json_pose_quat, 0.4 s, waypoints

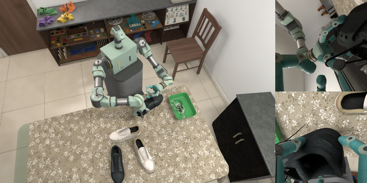R 517 -161 244, -5 20 -98, -83 -55 -7, 88, tips 0 -46 146, 42 25 146, -53 29 146. L 491 -72 338, 2 -100 4, 15 -4 -99, 10, tips 0 0 146, 16 -10 109, -17 -9 108. Base. Camera 994 -568 1564, -41 32 -85, 64 77 -1
{"right": {"position": [0.517, -0.161, 0.244], "rotation": [0.075, -0.878, 0.469, 0.068], "gripper": 0.088, "thumb": [0.000, -0.046, 0.146], "index": [0.042, 0.025, 0.146], "middle": [-0.053, 0.029, 0.146]}, "left": {"position": [0.491, -0.072, 0.338], "rotation": [0.062, 0.047, 0.691, -0.719], "gripper": 0.010, "thumb": [0.000, 0.000, 0.146], "index": [0.016, -0.010, 0.109], "middle": [-0.017, -0.009, 0.108]}, "base": [0.000, 0.000, 0.000]}

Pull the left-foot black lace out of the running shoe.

{"right": {"rotation": [0.077, -0.877, 0.469, 0.068], "gripper": 0.073, "thumb": [-0.001, -0.022, 0.141], "index": [0.017, 0.013, 0.140], "middle": [-0.018, 0.006, 0.138]}, "left": {"position": [0.484, -0.071, 0.347], "rotation": [0.065, 0.051, 0.692, -0.717], "thumb": [0.000, -0.001, 0.146]}}
